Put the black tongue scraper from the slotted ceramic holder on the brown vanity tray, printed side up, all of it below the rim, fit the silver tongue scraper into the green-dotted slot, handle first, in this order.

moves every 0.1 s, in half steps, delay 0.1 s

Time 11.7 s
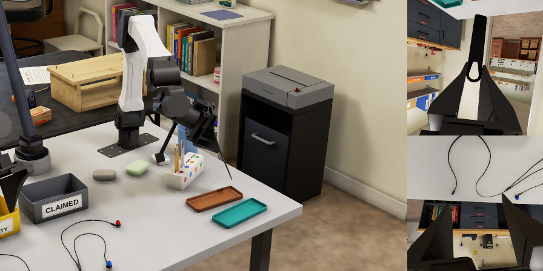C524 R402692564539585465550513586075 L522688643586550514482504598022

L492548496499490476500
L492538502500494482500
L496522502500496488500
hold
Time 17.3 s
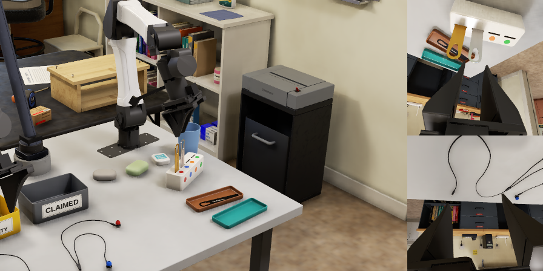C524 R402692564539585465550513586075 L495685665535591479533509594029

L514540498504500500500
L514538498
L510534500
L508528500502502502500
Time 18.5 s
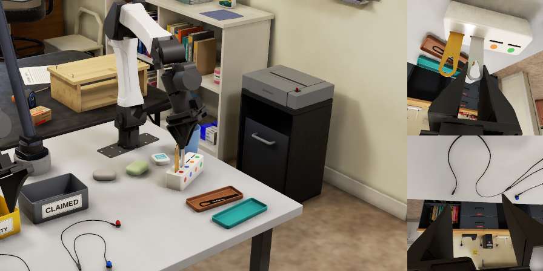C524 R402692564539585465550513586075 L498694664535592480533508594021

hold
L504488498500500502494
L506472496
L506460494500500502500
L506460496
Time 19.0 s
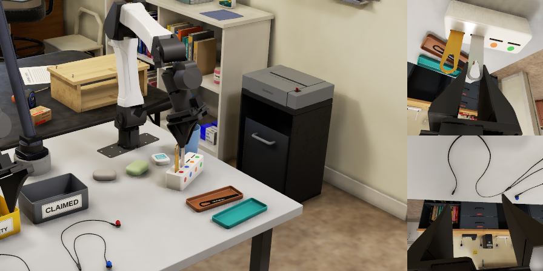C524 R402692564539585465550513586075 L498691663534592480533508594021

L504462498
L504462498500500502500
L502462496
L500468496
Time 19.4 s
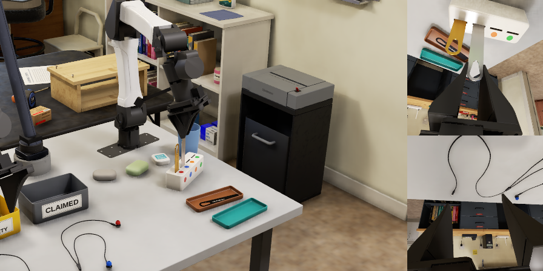C524 R402692564539585465550513586075 L499684663533592480533508594021

L500480498
L502490498
hold
hold
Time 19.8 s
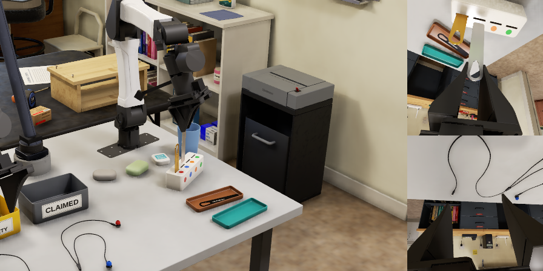C524 R402692564539585465550513586075 L499681663533593481533508594021

L506496522
L513496548500500500500
L517498566500500498500
L517498566
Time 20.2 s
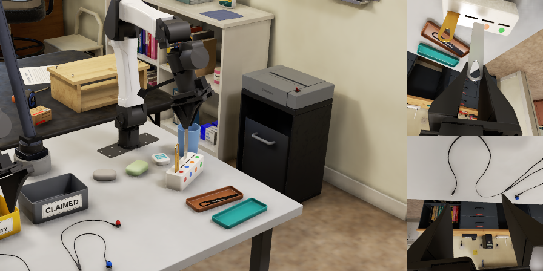C524 R402692564539585465550513586075 L501680670533592481533508594021

L515498556
L513498542
L507504524500500498500
L504508508498500498500
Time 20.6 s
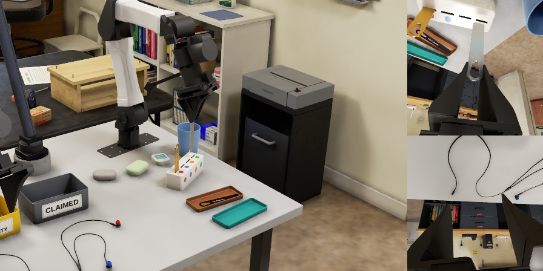C524 R402692564539585465550513586075 L504680678534592481533507594021

L502512502
L504510500498502498500
L502508502
hold
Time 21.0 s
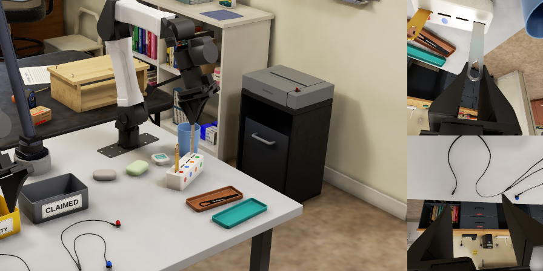C524 R402692564539585465550513586075 L505682679534592480533508594021

L500500500
hold
L502498500498500498500
L508498496
L512498494
L512498494500500498500
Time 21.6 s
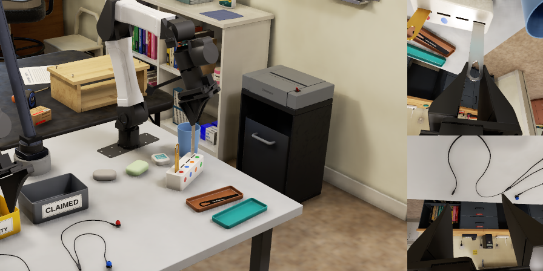C524 R402692564539585465550513586075 L505683678534592480533508594021

hold
hold
hold
L504504498500500498500
L502512500500500500500
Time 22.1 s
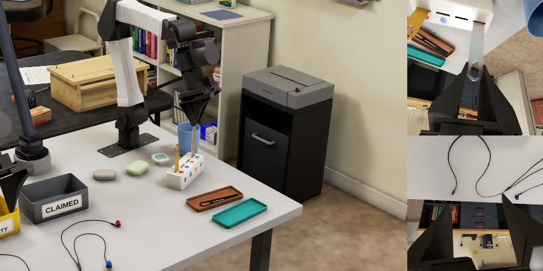C524 R402692564539585465550513586075 L506683678534592481533507594021

L502514502
L498512502500500500500
L500512502498500498500
L500512502
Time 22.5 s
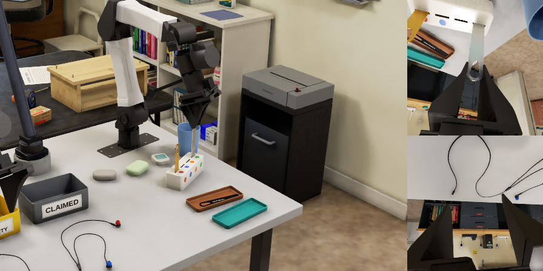C524 R402692564539585465550513586075 L506685678534592481533507594021

L500508500
hold
hold
hold
L500508500
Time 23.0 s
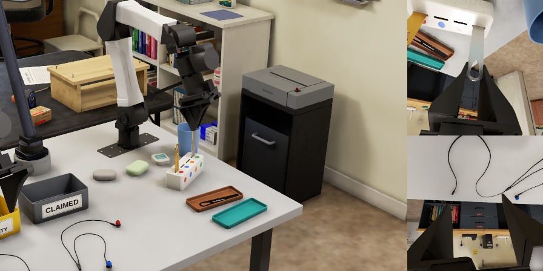C524 R402692564539585465550513586075 L506686678534592481533507594021

L500518500
L498526502498500498500
L500526502
L500524502
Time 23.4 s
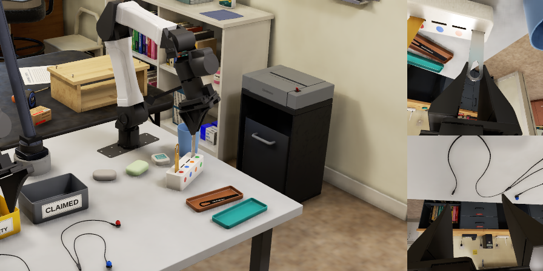C524 R402692564539585465550513586075 L505691679535592480533508594021

L500522500
L498516500
hold
L498504502500500500500
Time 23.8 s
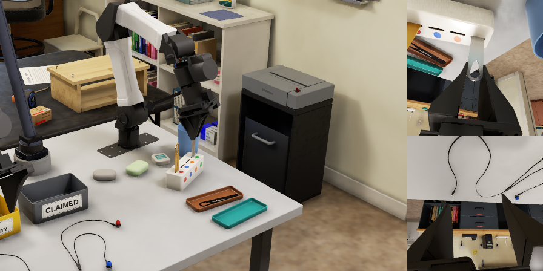C524 R402692564539585465550513586075 L505694678535591480533508594021

hold
L500502502500500500510
L498502502500500500509
hold
hold
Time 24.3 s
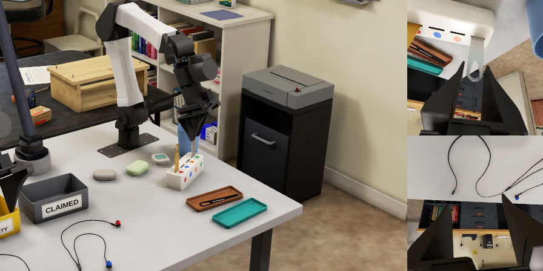C524 R402692564539585465550513586075 L505694678535591480533508594030

L498498502
L494474500498500498500
L490446500498500496500
L488428500
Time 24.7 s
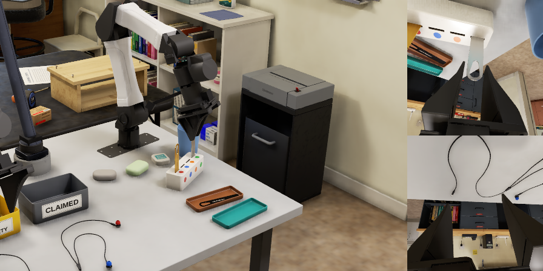C524 R402692564539585465550513586075 L504692679535592480533508594030

L490430502
L488438504500500500500
L490442502
L492450502502500502500
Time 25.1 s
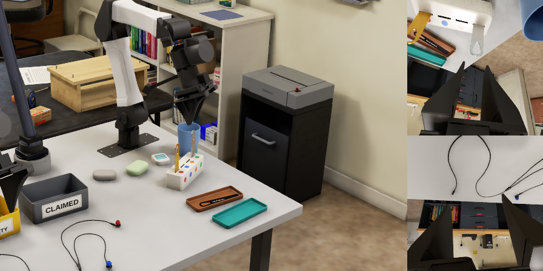C524 R402692564539585465550513586075 L502679679535591479534508594030

L494462502
L496478502
hold
hold
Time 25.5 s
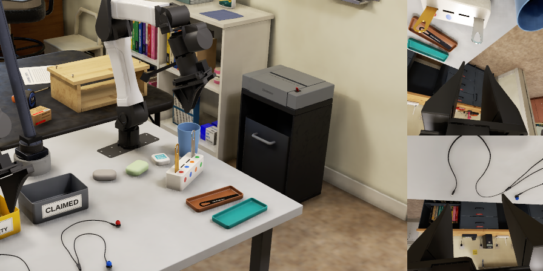C524 R402692564539585465550513586075 L501673680535592480534508594030

hold
hold
hold
hold
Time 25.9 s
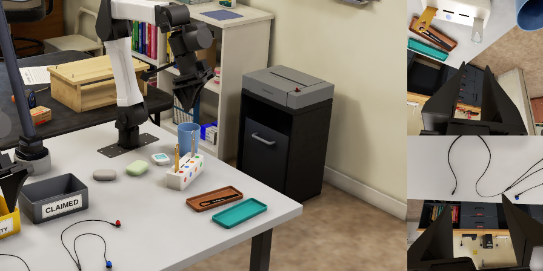C524 R402692564539585465550513586075 L501673680535592480534508594030

hold
hold
hold
hold
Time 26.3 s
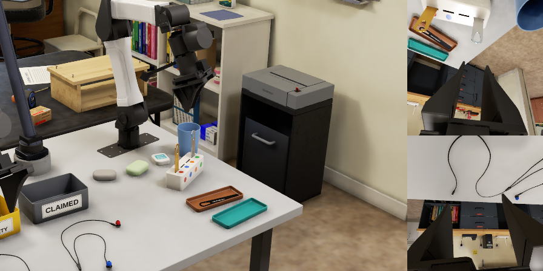C524 R402692564539585465550513586075 L501673680535592480534508594030

done
